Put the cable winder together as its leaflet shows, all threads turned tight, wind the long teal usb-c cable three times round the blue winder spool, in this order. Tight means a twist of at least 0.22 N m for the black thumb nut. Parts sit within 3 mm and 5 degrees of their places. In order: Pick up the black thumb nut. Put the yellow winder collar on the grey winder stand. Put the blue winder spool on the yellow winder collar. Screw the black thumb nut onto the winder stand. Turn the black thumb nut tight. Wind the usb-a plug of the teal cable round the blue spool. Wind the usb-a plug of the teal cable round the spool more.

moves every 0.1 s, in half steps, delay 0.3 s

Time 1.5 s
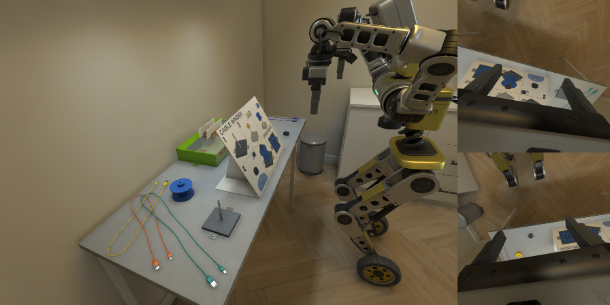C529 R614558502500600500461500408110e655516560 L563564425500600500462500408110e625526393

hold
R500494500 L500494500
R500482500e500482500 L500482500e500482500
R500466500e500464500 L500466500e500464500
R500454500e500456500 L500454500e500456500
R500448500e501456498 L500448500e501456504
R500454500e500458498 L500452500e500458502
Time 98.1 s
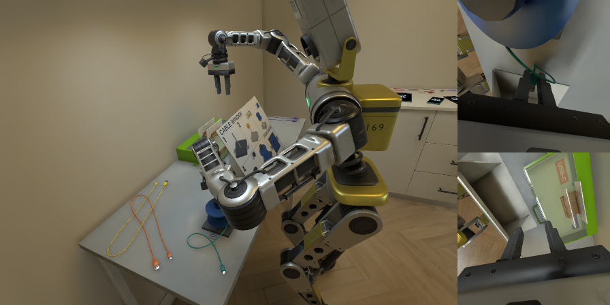C529 R487565497500600500421500561040e550521532 L485633413526595517415514551014e498579336

hold
L481496509500498502500
L457490521500494506500
L434486529499490512500
L418488528495486516500
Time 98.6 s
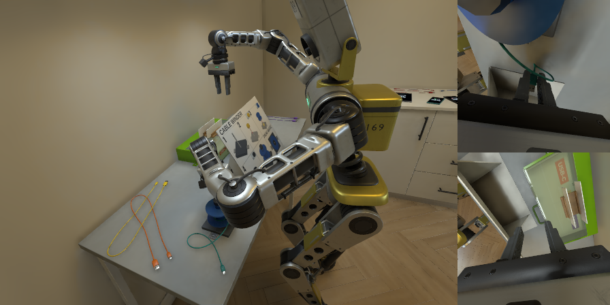C529 R488565497500600500421500561040e550521532 L484633414525595518414513550014e498578337

L407494512487486521500
L405502491480486523500
L413508466479490519500
L426512447483496513500
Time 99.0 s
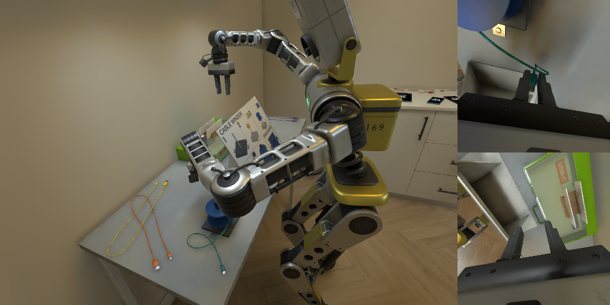C529 R488565497500600500421500561040e550521532 L470630419517597518410507543014e494577345

L439514436489500509500
L449516431492500507500
L461518431494500504500
L471518432496500502500
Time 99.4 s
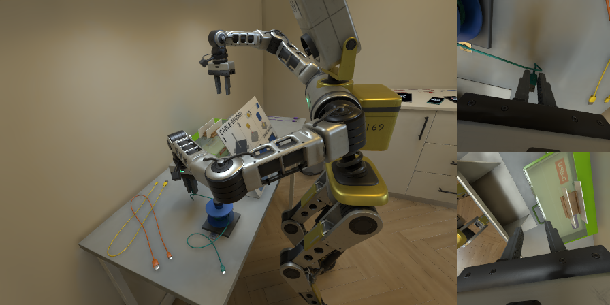C529 R488565497500600500421500561040e550521532 L451632412503600504407501536014e491574351

L480514447
L490510467498500500500
L497506482
L500504494
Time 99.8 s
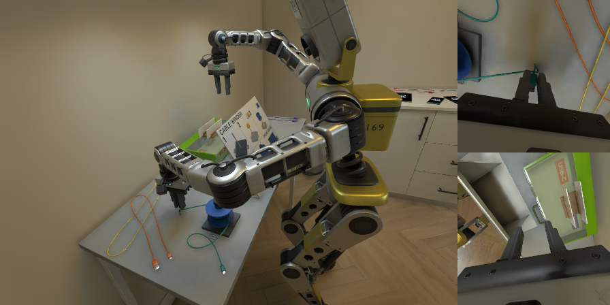C529 R488565497500600500421500561040e550521532 L442635397499600500407500536014e493574346

hold
hold
L500502500500500500529
hold
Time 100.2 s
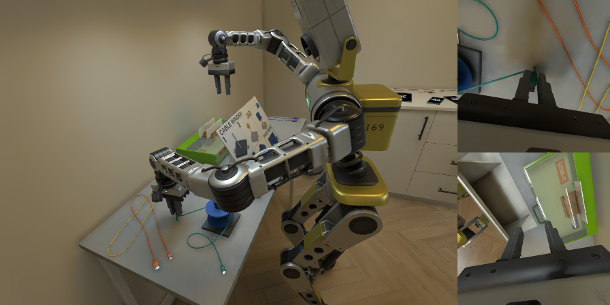C529 R488565497500600500421500561040e550521532 L441636392499600499407500536014e493574344

hold
hold
L500496502
L500486502
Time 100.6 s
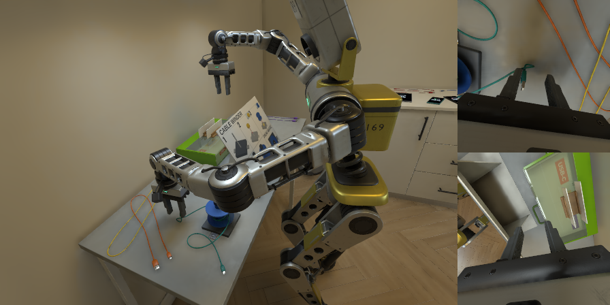C529 R488565497500600500421500561040e550521532 L441637392499600499407500536043e493574344

L500470502e498480496
L500448500
L500432498
L500436498
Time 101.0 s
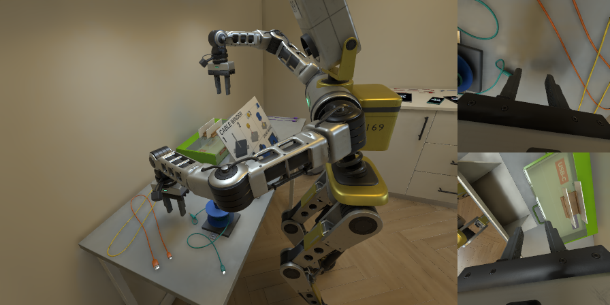C529 R487565497500600500421500561040e550521532 L441635393499600499407500536043e493573344

L500450500
L500472500
hold
L500500500
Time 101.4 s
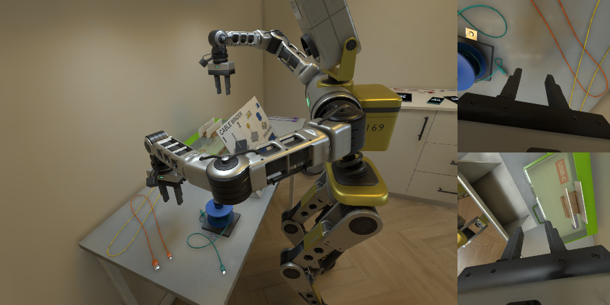C529 R488565497500600500421500561040e550521532 L441621392499600499407500536043e493567342

hold
L500500500500504500480
L500500500500524500500
L500502500500550500500
L502502502500574500500
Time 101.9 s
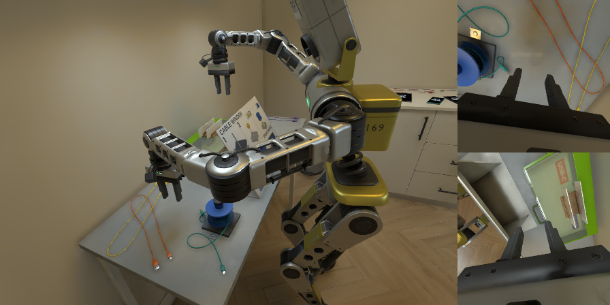C529 R488565497500600500421500561040e550521532 L441619392499600499407500536043e493566343

L504500504500588500500
L506500504500596500500
L508500503500598500500
L508500505500596500500
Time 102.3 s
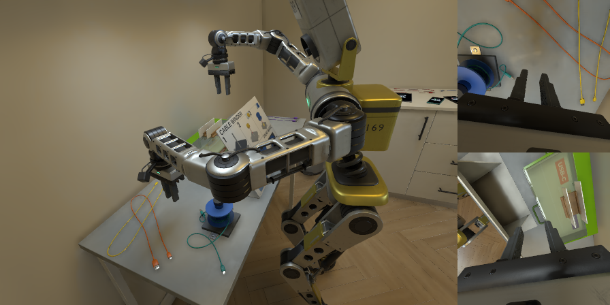C529 R488565497500600500421500561040e550521532 L441619393499600499425500566023e493566342

L510500505500596500500
L512500505500598500500
L513500507500598500500
L515500509500598500500
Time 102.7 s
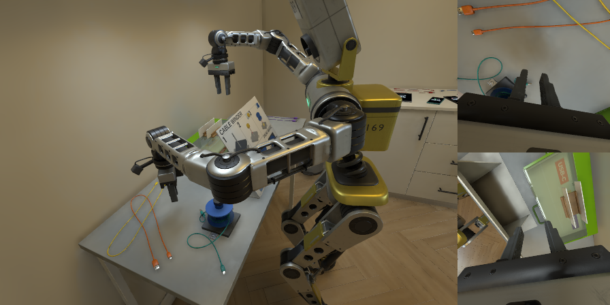C529 R488565497500600500421500561040e550521532 L443619394499600500489500599023e493566341

L515500507502596500500
L515500507502596500500
L515500509502598500500e502492496
L517502509504598502500
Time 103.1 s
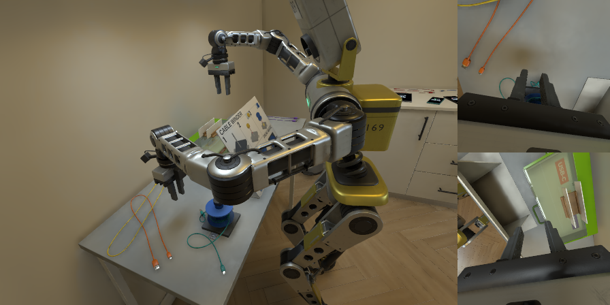C529 R488565497500600500421500561040e550521532 L446619395499600501559500580023e494565340

L517504509506596502500
L517508509508596499500
L517510511508598497500
L519512509508598495500
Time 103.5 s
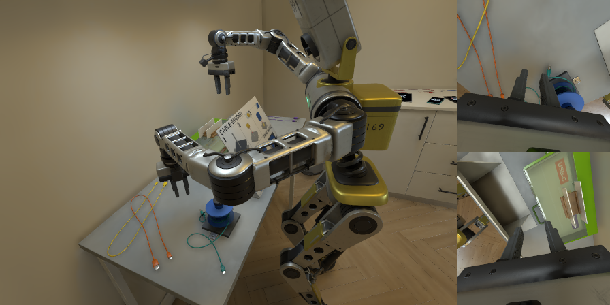C529 R488565497500600500421500561040e550520532 L449619397500600503598500519023e494565339

L519512509510596493500
L517512507509596491500
L516514505507596491500
L516514503503596490500
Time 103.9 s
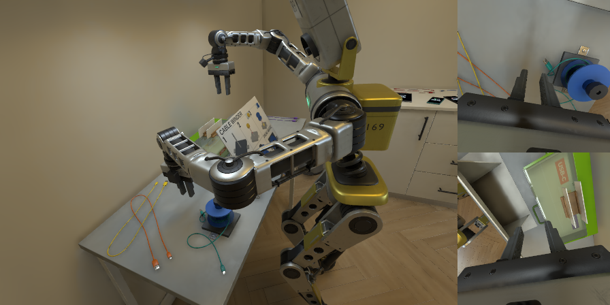C529 R488565497500600500421500561040e550520532 L453622399506600508585499447023e495566338

L514512501501598490500
L512510499501598490500
L508510497499596492500
L506508498498596494500
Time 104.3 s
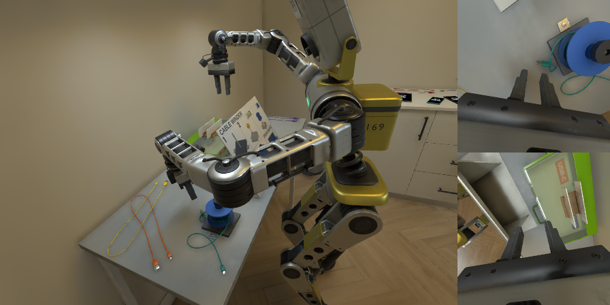C529 R488565497500600500421500561040e550520532 L457624400518598505528499404023e493568342

L504506498498594496500
L500504498500574498500
L498502498500550498500
L498500498500526498500
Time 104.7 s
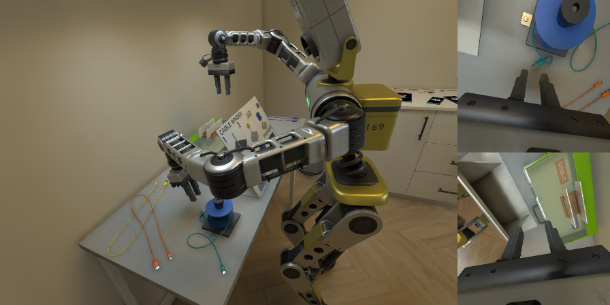C529 R488565497500600500421500561040e550520532 L459627400522597489456499410023e491568349

L500500500500508500500
L500500500
hold
L500502500500500500503
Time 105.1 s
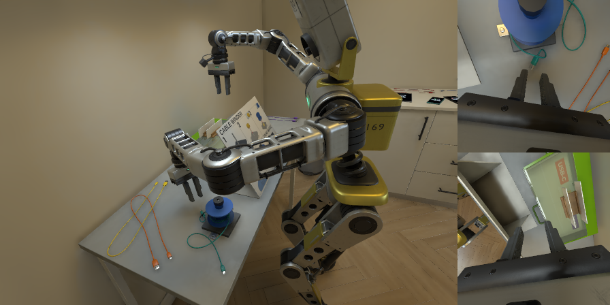C529 R488565497500600500421500561040e550520532 L458627399517597480423500436023e490568351

L506520496
L509540491
L511550489
L511550487
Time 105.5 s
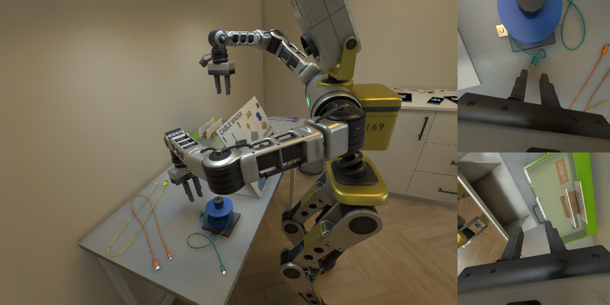C529 R488565497500600500421500561040e550520532 L458627399517597480423500436025e490568351

L509540489
L506528494
L502518498
L502512498
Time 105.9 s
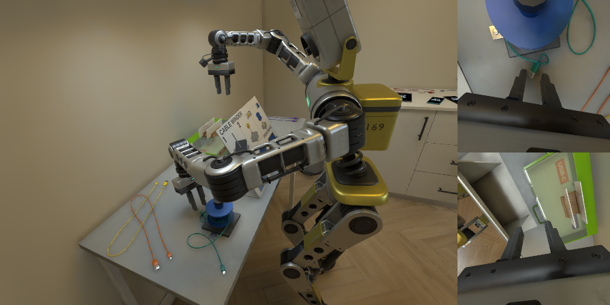C529 R488565497500600500421500561040e550520532 L461637397517597480423500436026e491572349

hold
L500502500
hold
hold
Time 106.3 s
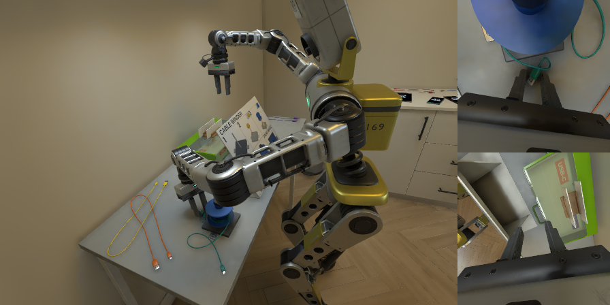C529 R488565497500600500421500561040e550520532 L462642396517597480423500436026e492574348

L500500500500500500473
hold
hold
hold
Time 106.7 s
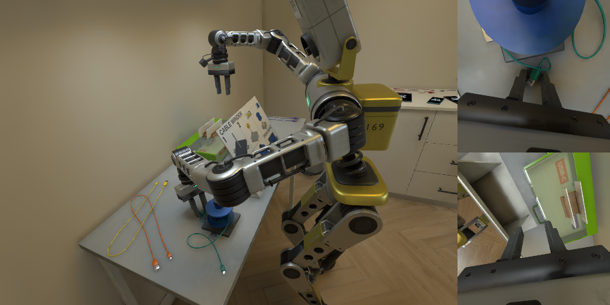C529 R488565497500600500421500561040e550520532 L462642396517597480423500436026e492574349

hold
hold
L494486502502490506500
L486470505505476512500
L473460510507454518500
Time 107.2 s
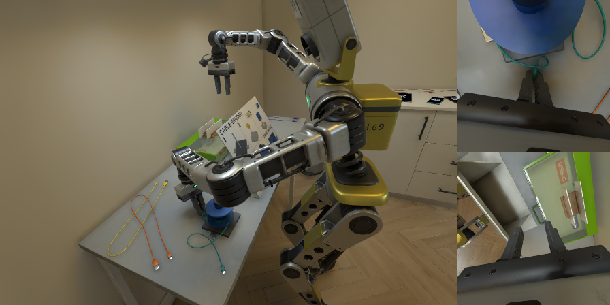C529 R488565497500600500421500561040e550520532 L462642396516597480423500436007e492574349

L461456515509436521500e497478492
L455460517509426519500
L453468517509422517500
L457476517507420514500
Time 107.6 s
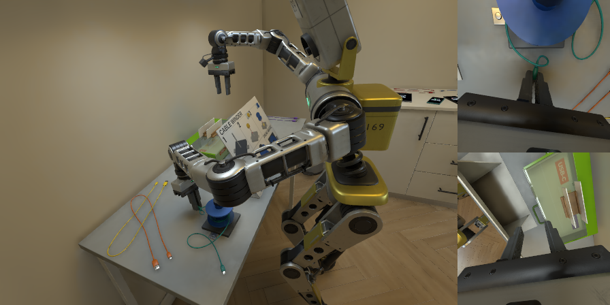C529 R488565497500600500421500561040e550520532 L457635398510599487442496418007e492572346

L465480512505420510500
L476486508505420508500
L486492499502420506500
L495498490502418504500
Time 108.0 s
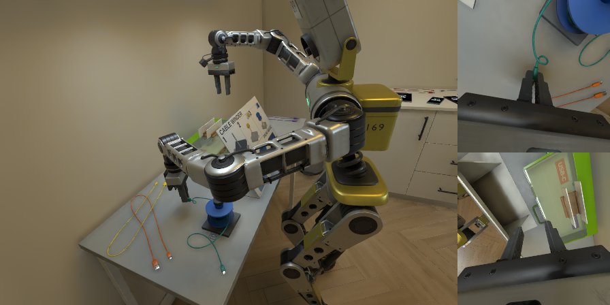C529 R488565497500600500421500561040e550521532 L448629401503600497499497400007e491569347

L503500486500418502500
L509500483500420500500
L509500481500420500500
L509500479500418500500
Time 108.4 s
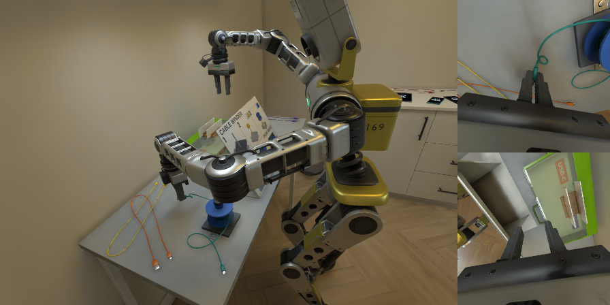C529 R488565497500600500421500561040e550521532 L445627401500600500558500418007e492569346

L510500477500418498500
L508500473500418498500
L506500468500422500500
L501500462500440500500
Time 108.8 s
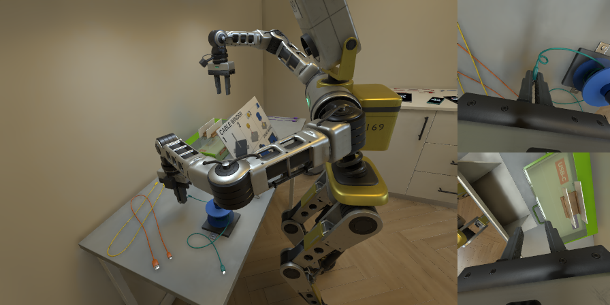C529 R488565497500600500421500561040e550521532 L447627396500600500594500467007e493570342

L498500464500460500500
L498500478500480500500
L500500494500494500500
hold
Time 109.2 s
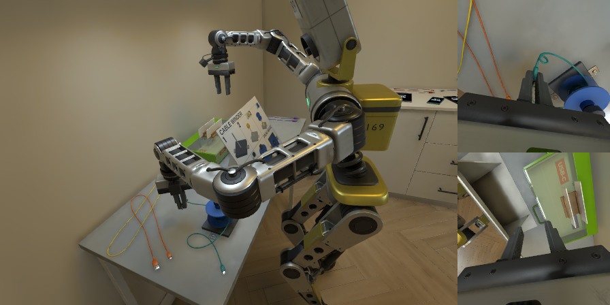C529 R488565497500600500421500561040e550521532 L448627389501600500598499518007e496571336

hold
L498500478500486500500
L499500452500468500500
L505500433500454500500
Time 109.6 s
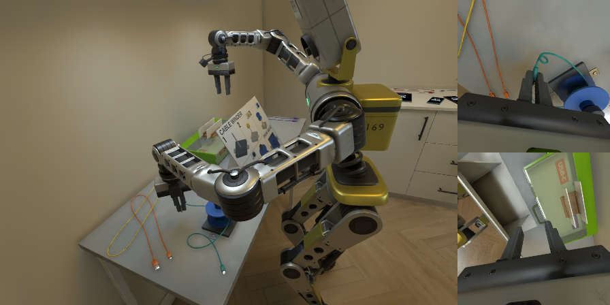C529 R488565497500600500421500561040e550521532 L448627387501600500597499523007e497571335

L515498423500446500500
L529500420500444500500
L541504425498444498500
L552504434498444498500
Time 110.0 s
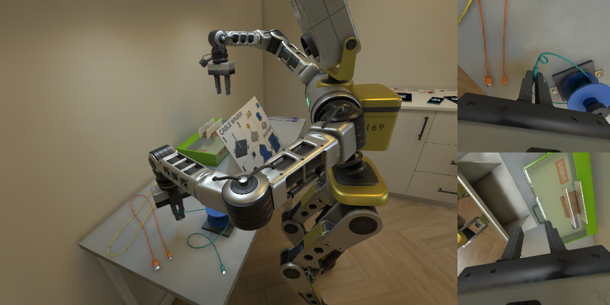C529 R487565497500600500421500561040e550521532 L449627376500600501588499548007e501570329

L562502444500442498500
L571502455500442498500
L578502465500442498500
L583500478500444498500
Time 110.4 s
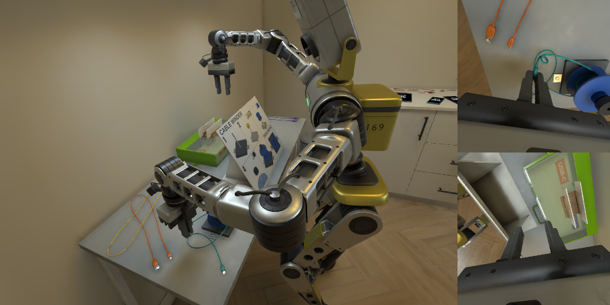C529 R487565497500600500421500561040e550521532 L459628360501600500559500581007e512569316

L586500492500444496500
L585500506498442496500
L581500516498440494500
L578500529500440494500
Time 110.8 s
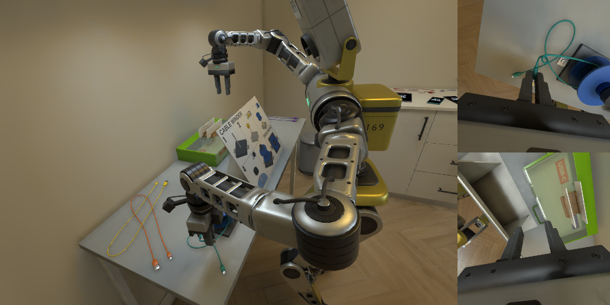C529 R488565497500600500421500561040e550521532 L476628354501600501519499598007e527565306

L573500541500440494500
L562498554497438492500
L550500563497438492500
L543500569497440492500e451516523
